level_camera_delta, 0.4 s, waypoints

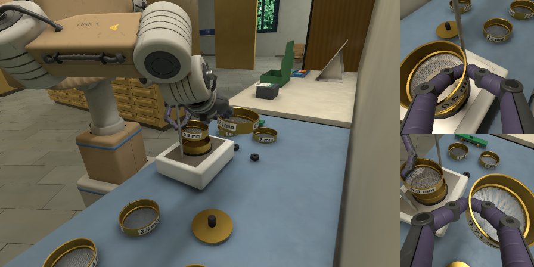R 31 209 518, 25 57 78, 97 -9 -24, 0, tips 0 -5 145, 0 7 146. L -93 301 674, 6 52 -85, -100 5 -5, 0, tips 0 5 145, 0 -6 146. Base. Camera 461, -3 44 90, 100 6 0

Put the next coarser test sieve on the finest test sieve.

R500500500500500500500t500524485i500461471 L505503498500498500500t500476485i500539470 B500500500
